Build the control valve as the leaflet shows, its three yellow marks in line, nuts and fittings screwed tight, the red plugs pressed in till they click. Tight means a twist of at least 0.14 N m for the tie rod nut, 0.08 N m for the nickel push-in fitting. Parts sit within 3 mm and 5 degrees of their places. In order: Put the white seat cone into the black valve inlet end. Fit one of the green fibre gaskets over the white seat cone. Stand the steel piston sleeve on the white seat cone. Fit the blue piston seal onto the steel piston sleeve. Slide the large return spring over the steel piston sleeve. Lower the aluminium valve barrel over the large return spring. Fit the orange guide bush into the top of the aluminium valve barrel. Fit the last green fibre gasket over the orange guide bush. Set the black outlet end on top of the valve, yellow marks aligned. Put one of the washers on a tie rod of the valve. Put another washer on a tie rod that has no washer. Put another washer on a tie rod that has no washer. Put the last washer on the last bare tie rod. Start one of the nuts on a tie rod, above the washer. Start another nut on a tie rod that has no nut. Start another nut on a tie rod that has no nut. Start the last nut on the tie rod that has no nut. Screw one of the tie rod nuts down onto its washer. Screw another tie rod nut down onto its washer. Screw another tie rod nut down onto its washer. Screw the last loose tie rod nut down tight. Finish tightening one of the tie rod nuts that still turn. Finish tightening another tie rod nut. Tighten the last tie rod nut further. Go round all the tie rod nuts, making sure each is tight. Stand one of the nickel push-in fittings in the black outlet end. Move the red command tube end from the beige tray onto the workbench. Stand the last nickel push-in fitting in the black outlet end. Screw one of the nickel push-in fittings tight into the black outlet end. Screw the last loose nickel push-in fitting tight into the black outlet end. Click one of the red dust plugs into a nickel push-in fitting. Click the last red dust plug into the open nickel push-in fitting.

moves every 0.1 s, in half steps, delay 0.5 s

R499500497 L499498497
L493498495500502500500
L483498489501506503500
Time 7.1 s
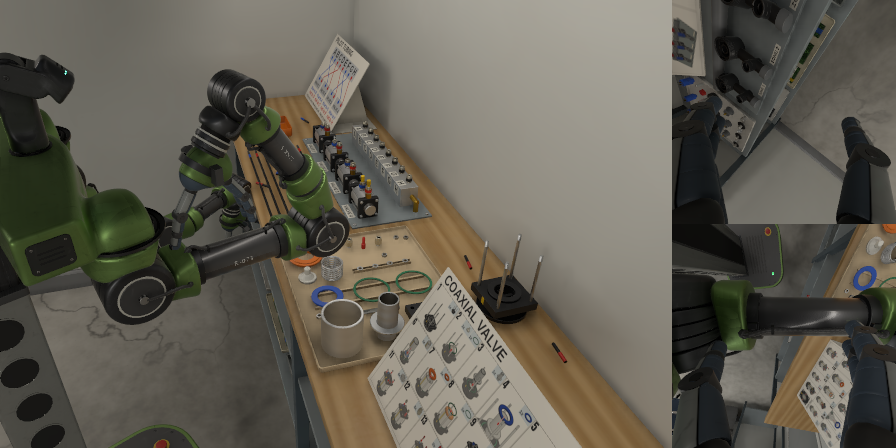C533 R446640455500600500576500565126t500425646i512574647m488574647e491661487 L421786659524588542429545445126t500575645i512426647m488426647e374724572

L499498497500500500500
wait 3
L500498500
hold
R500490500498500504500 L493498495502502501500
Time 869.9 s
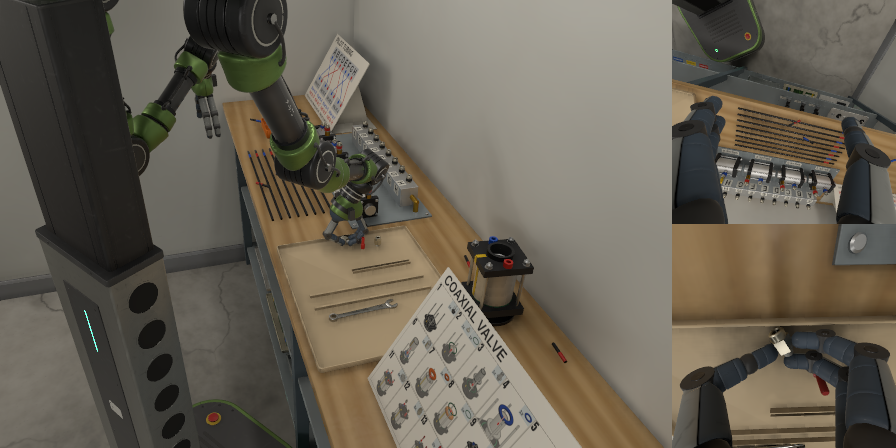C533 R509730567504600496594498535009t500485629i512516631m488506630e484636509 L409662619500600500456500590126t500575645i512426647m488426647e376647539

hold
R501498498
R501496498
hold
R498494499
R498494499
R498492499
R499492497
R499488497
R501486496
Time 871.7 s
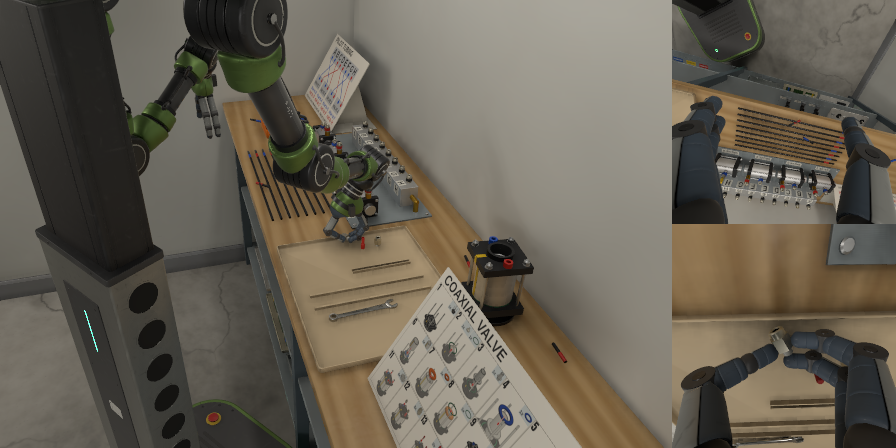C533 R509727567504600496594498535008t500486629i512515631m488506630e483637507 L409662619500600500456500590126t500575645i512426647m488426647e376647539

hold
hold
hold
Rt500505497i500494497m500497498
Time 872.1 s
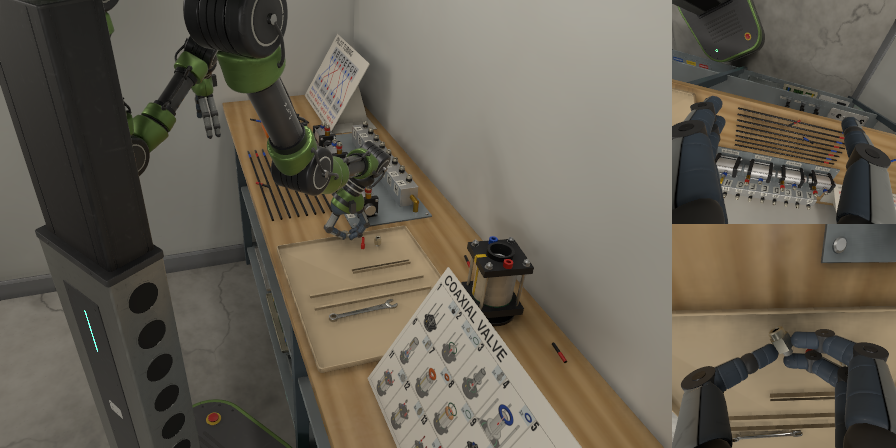C533 R509724567504600496594498535008t500486629i512515631m488506630e483637505 L409662619500600500456500590126t500575645i512426647m488426647e376647539

Rt500506497
Ri500493497
Rm500498499
hold
hold
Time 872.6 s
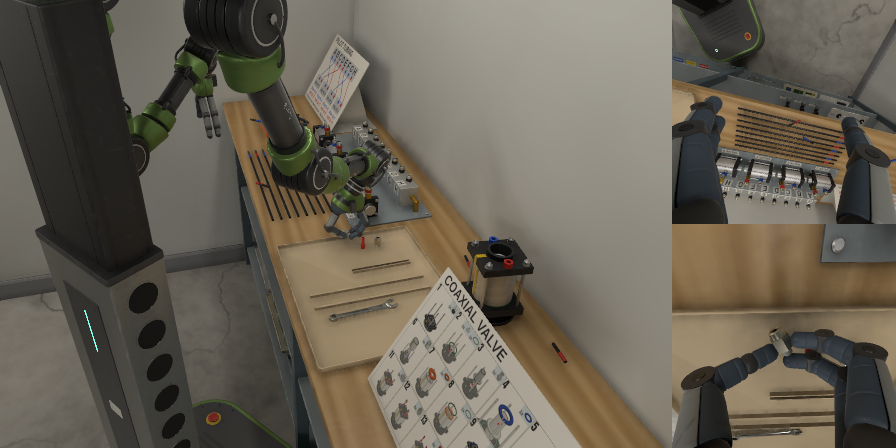C533 R509724567504600496594498535008t500486629i512515631m488506630e483637505 L409662619500600500456500590126t500575645i512426647m488426647e376647539

Rt500505498m500508505
hold
Rm500509505
Rm500509504
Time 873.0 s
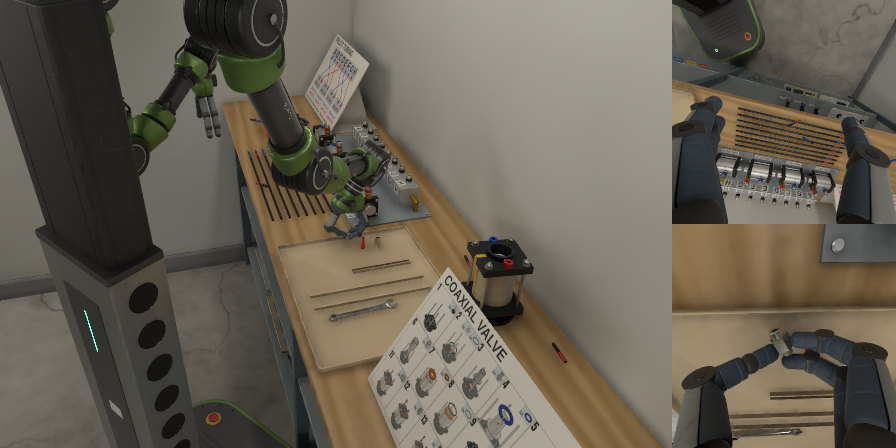C533 R509724567504600496594498535006t500487629i512515630m488504629e483637505 L409662619500600500456500590126t500575645i512426647m488426647e376647539

Rm500509504
Rm500509504
Rm500510503
Rm500510503
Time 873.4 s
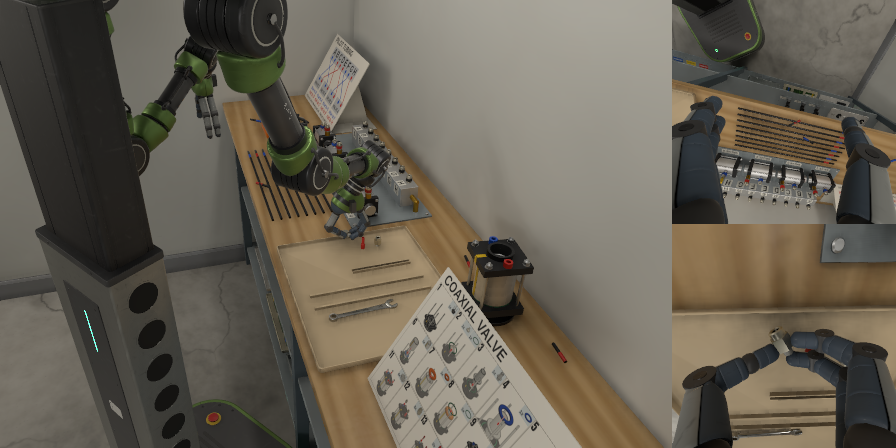C533 R509724567504600496594498535009t500487629i512515631m488510633e483637505 L409662619500600500456500590126t500575645i512426647m488426647e376647539

hold
hold
R499492497
R499486497502500501500
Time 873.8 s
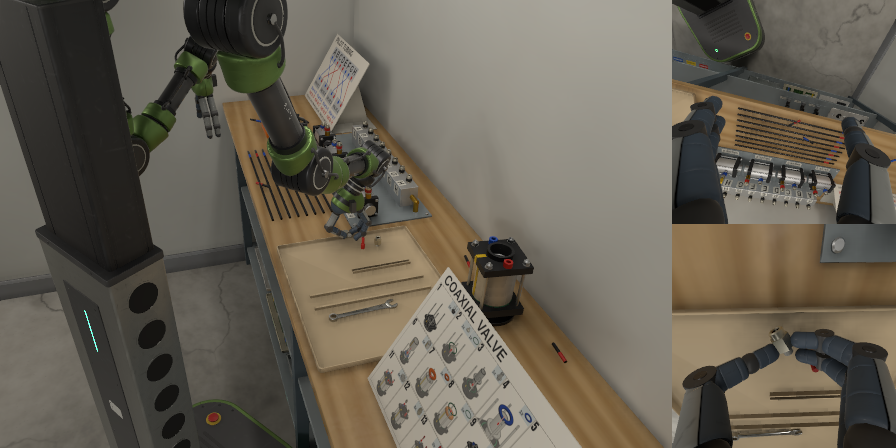C533 R509724567504600496594498535014t500487629i512515631m488520638e483637505 L409662619500600500456500590126t500575645i512426647m488426647e376647539

R497478501507502504500
R494474504514504507500
R490480509527510514500
R488490515540514518500
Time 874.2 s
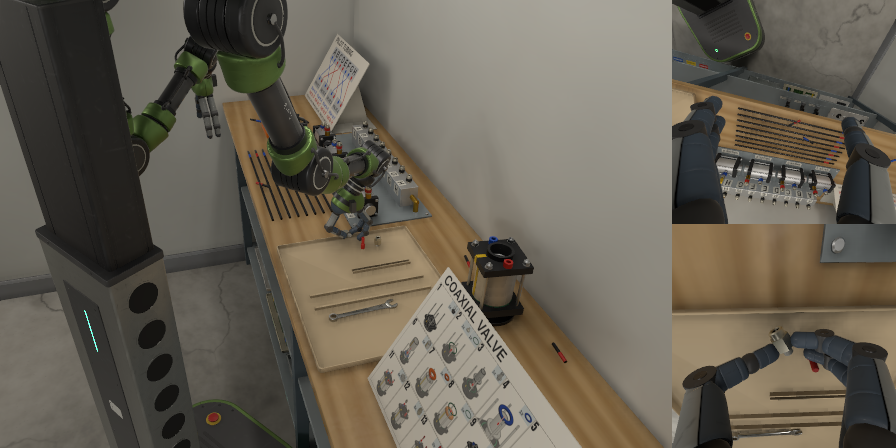C533 R509723567504600496594498535018t500487629i512515631m488528640e483637505 L409662619500600500456500590126t500575645i512426647m488426647e376647539

R489496520550518521500
R492496523554520523500
R499490523557522519500
R507482523557526518500
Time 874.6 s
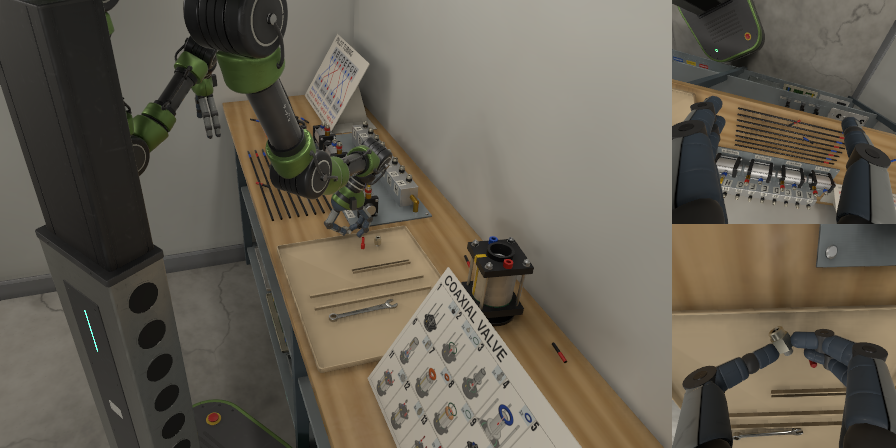C533 R509721568501600500594499534018t500487629i512515631m488529640e482638503 L409662619500600500456500590126t500575645i512426647m488426647e376647539

R514476522557528513500
R521470520556530511500
R529464514556530509500
R537460510555532506500
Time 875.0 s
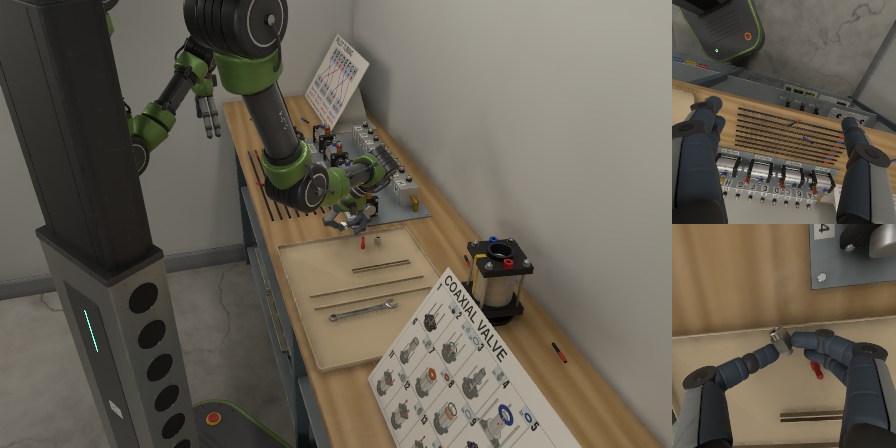C533 R507720571492596525597502525018t500487629i512515631m488529640e480641496 L409662619500600500456500590126t500575645i512426647m488426647e376647539

R543456504551534505500
R547454499548534502500
R553452495546536501500
R556450490545536498500
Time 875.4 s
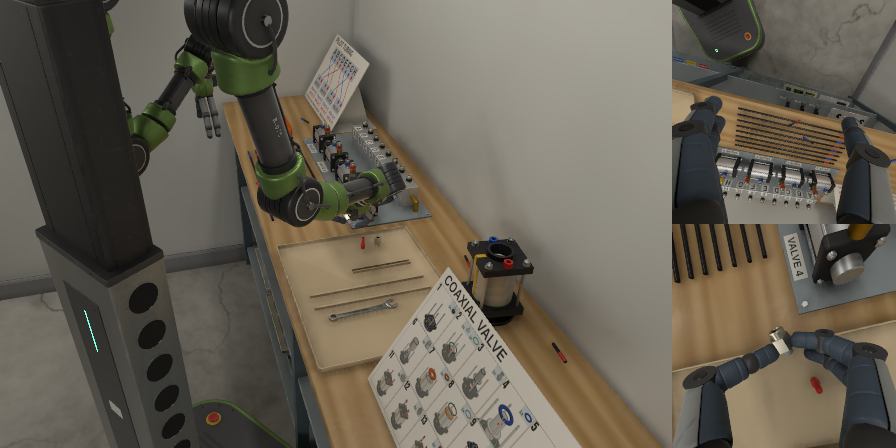C533 R509716576491584553599504512018t500487629i512515631m488529640e477644487 L409662619500600500456500590126t500575645i512426647m488426647e376647539

R559450482541536497500
R561450477540536495500
R564452469537538496500
R565452465535538495500
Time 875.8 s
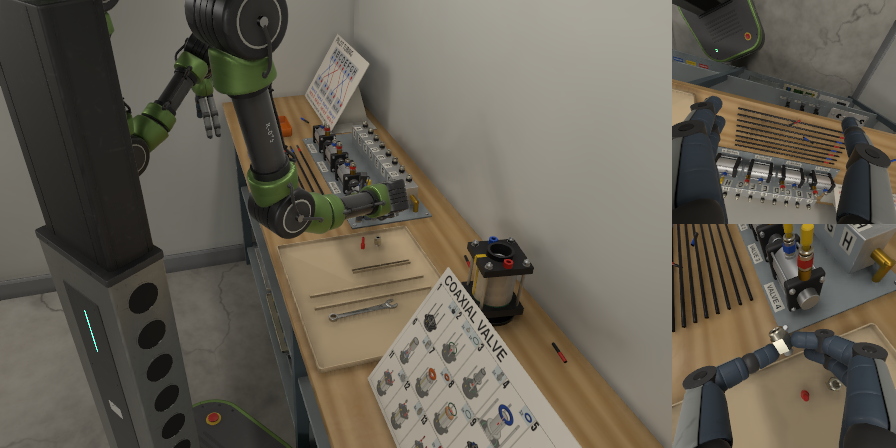C533 R516709577500566575600506496018t500487629i512515631m488529640e474646480 L409662619500600500456500590126t500575645i512426647m488426647e376647539

R566454461534538495500
R566454457530538493500
R563458452528538493500
R562458449526538492500
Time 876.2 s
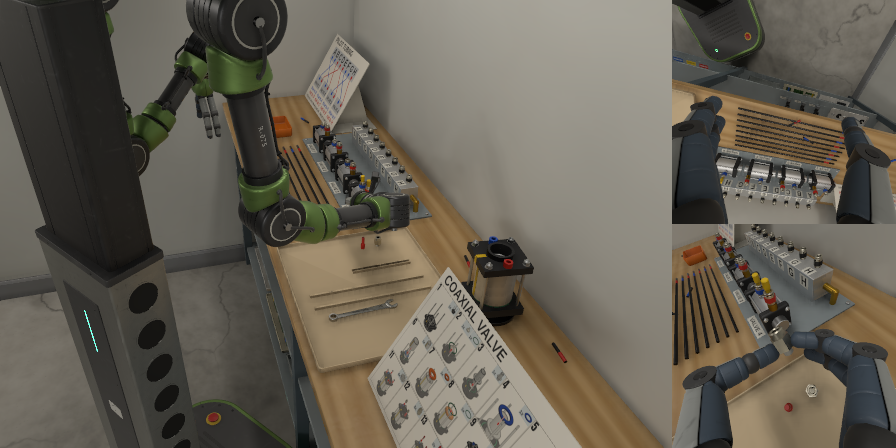C533 R526701575516548586597507478018t500487629i512515631m488529640e469647475 L409662619500600500456500590126t500575645i512426647m488426647e376647539

R561462445525536494500
R562462443523536493500
R559466438523536495500
R558466435521536494500
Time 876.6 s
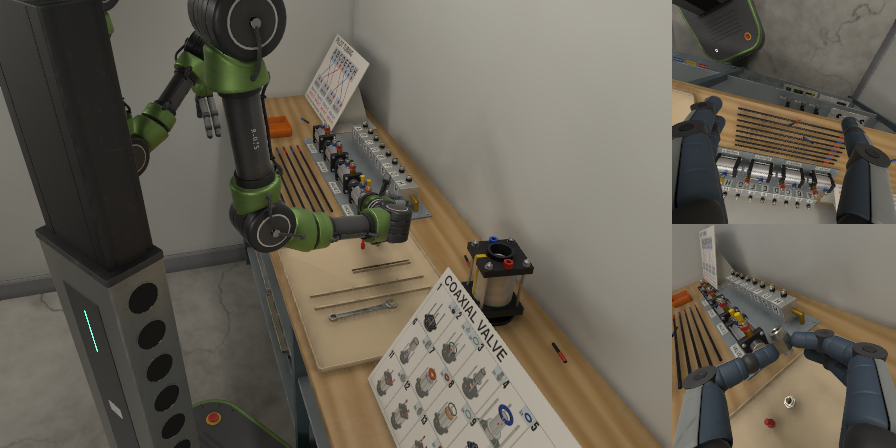C533 R535695571532534588592510463018t500487629i512515631m488529640e465647471 L409662619500600500456500590126t500575645i512426647m488426647e376647539

R557468433519536494500
R553470432517536493500
R550472428516536495500
R548474428516536495500
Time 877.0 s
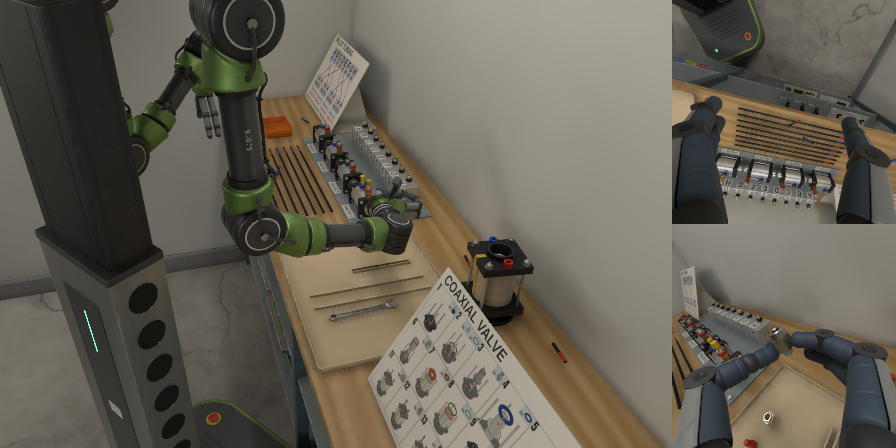C533 R547688561552520583583514446018t500487629i512515631m488529640e461647469 L409662619500600500456500590126t500575645i512426647m488426647e376647539

R544476426514536496500
R543480424514536496500
R541480423512534496500
R539482423512534496500
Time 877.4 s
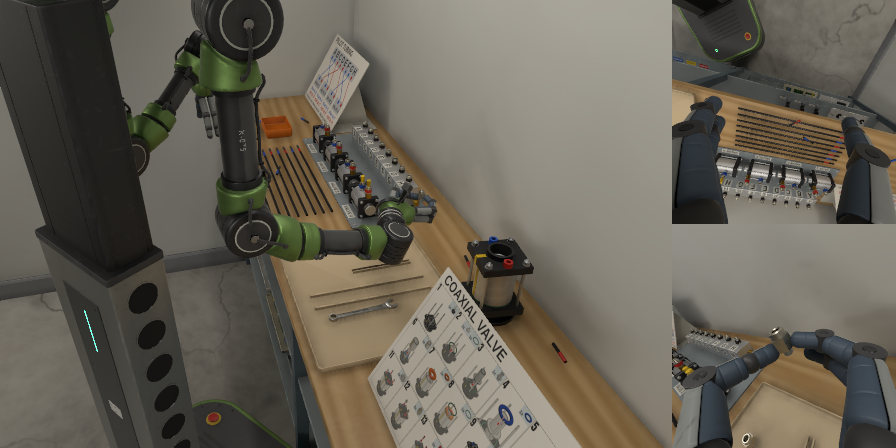C533 R556683551567510574572517433018t500487629i512515631m488529640e458647468 L409662619500600500456500590126t500575645i512426647m488426647e376647539

R535484423511534498500
R531486422511534499500
R530488419511534499500
R528488419509534499500
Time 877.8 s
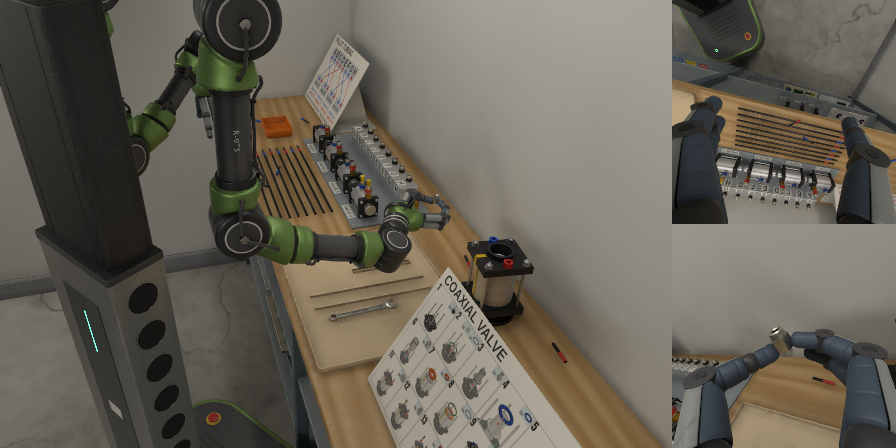C533 R564679540580504561558522422018t500487629i512515631m488529640e455647467 L409662619500600500456500590126t500575645i512426647m488426647e376647539

R526490418509534499500
R522492417509534499500
R520494416508532501500
R519496414508532501500
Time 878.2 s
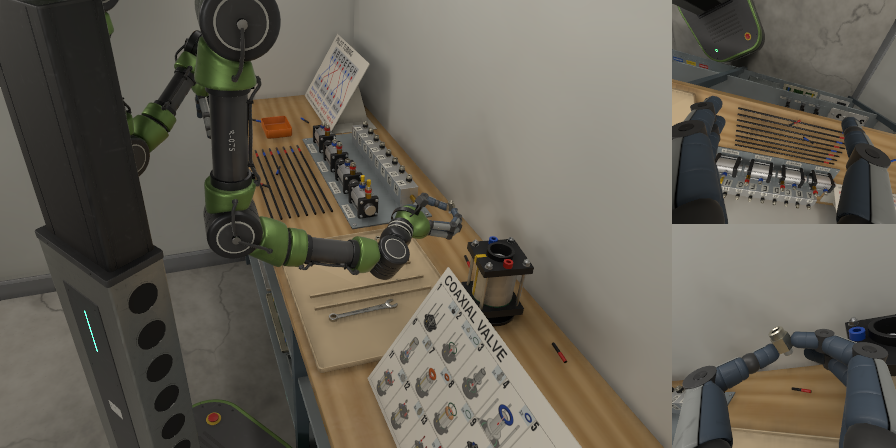C533 R570677528589500546544526414018t500487629i512515631m488529640e452647467 L409662619500600500456500590126t500575645i512426647m488426647e376647539

R515496414508534501500
R513498413508534503500
R508500414506534502500
R508500414506534502500
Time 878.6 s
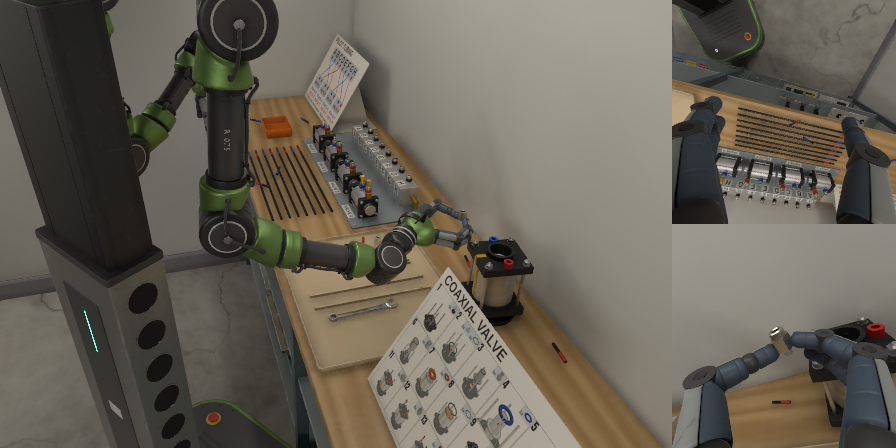C533 R574675515596498529529530409018t500487629i512515631m488529640e449646467 L409662619500600500456500590126t500575645i512426647m488426647e376647539

R513502424506530502500
R523504438506526502500
R538506462504518501500
R553506487
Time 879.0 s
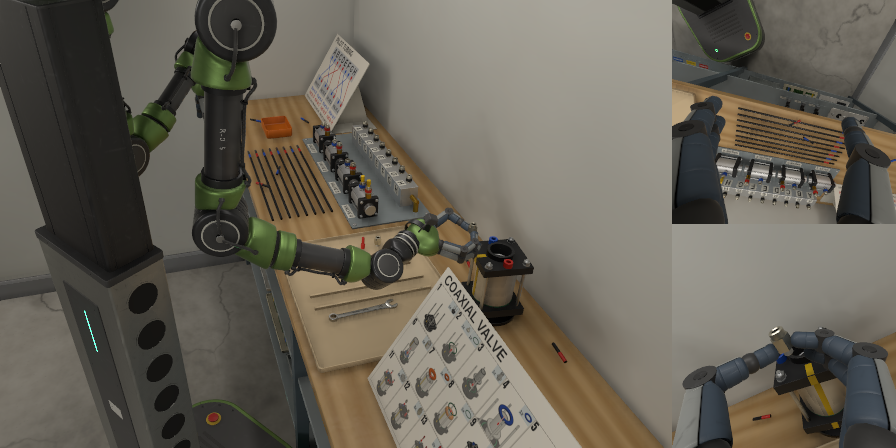C533 R577675503599498515515534407018t500487629i512515631m488529640e447646467 L409662619500600500456500590126t500575645i512426647m488426647e376647539

R566506506
R569508515
R564510516
R554512514
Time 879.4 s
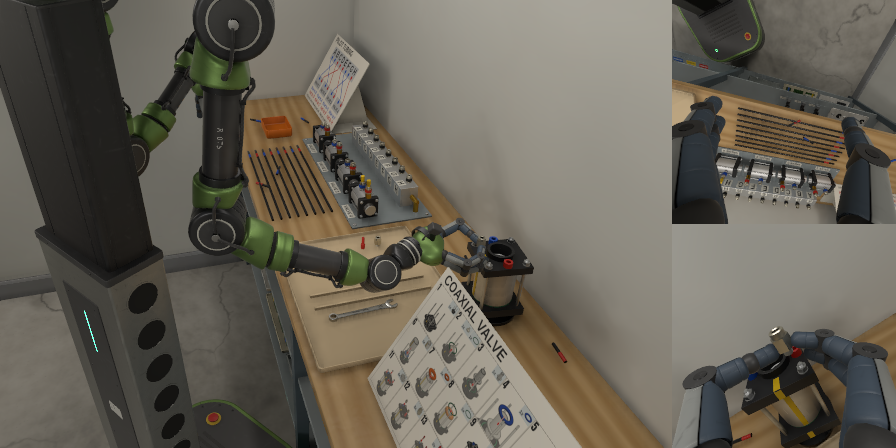C533 R579676491600499499499537407018t500487629i512515631m488529640e445646468 L409662619500600500456500590126t500575645i512426647m488426647e376647539

R537516509
R521518505
R509522503
R502522501
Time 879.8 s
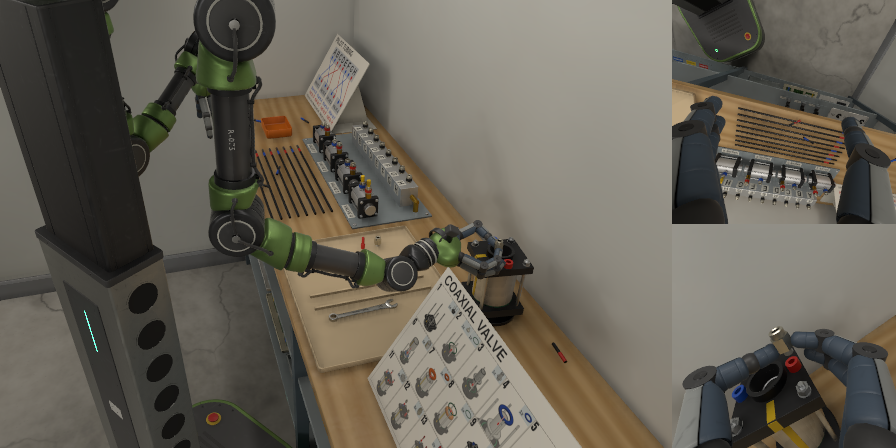C533 R588677490600499494495538407018t500487629i512515631m488529640e454647468 L409662619500600500456500590126t500575645i512426647m488426647e376647539

R500518500
R500514500
hold
R498504499
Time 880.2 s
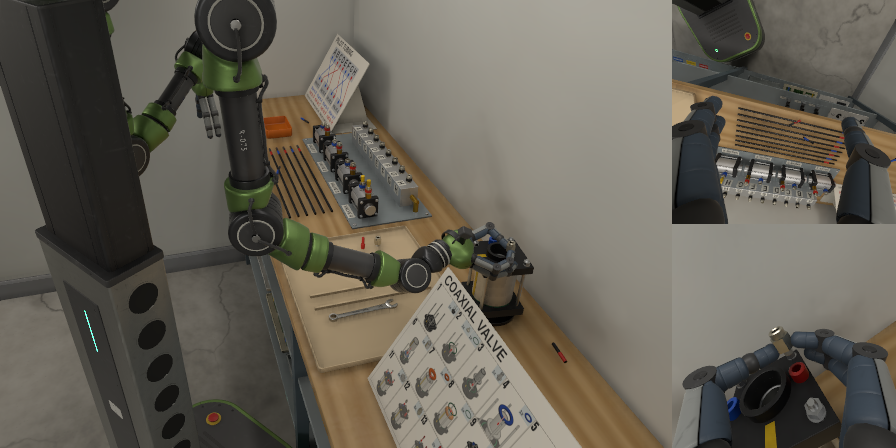C533 R596680492600499494495537407018t500487629i512515631m488529640e462647469 L409662619500600500456500590126t500575645i512426647m488426647e376647539

hold
hold
hold
hold
